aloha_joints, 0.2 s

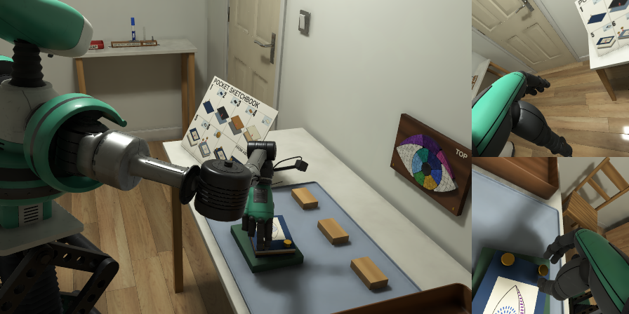R joints 83 70 -88 102 -103 114 -9, 397 -415 80, 1 1 -100, -76 -65 -1, 32, tips 15 23 125, 24 70 126, 6 70 125, -10 40 66, -22 40 59. L joints 7 76 51 113 84 -104 12, 384 457 386, 0 0 -100, -100 0 0, 96, tips 15 12 123, 21 -106 124, 4 -106 125, -13 -107 122, -28 -104 102. Torso joints 222. Base. Camera -329 -978 771, 66 60 -45, 69 -72 3
[0.117, 1.325, 0.883, 1.967, 1.465, -1.814, 0.209, 1.00, 0.015, 0.012, 0.123, 0.021, -0.106, 0.124, 0.004, -0.106, 0.125, -0.013, -0.107, 0.122, -0.028, -0.104, 0.102, 1.456, 1.220, -1.543, 1.773, -1.799, 1.996, -0.153, 0.33, 0.015, 0.023, 0.125, 0.024, 0.070, 0.126, 0.006, 0.070, 0.125, -0.010, 0.040, 0.066, -0.022, 0.040, 0.059, 0.222, 0.000, 0.000, 0.000]

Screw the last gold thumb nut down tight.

[0.117, 1.325, 0.884, 1.968, 1.465, -1.815, 0.209, 1.00, 0.015, 0.012, 0.123, 0.021, -0.106, 0.124, 0.004, -0.106, 0.125, -0.013, -0.107, 0.122, -0.028, -0.104, 0.102, 1.461, 1.310, -1.587, 1.986, -2.065, 1.908, -0.536, 0.33, 0.015, 0.023, 0.125, 0.024, 0.071, 0.126, 0.006, 0.070, 0.125, -0.010, 0.040, 0.065, -0.021, 0.039, 0.059, 0.222, 0.000, 0.000, 0.000]
